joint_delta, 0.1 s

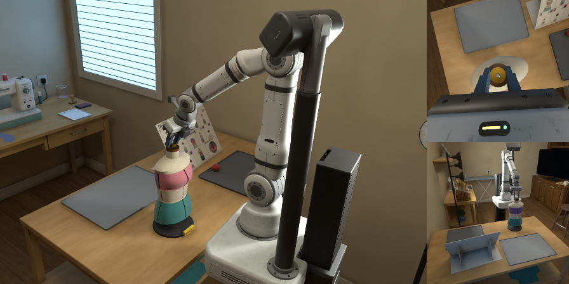R joints 5 -7 134 -12 25 20, 467 -54 381, 46 -13 -88, -26 -97 1, 29. Torso joints 599. Base. Camera -305 964 977, 46 -78 -42, -86 -52 4

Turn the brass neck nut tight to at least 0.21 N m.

R457511487355554790498 B500500500
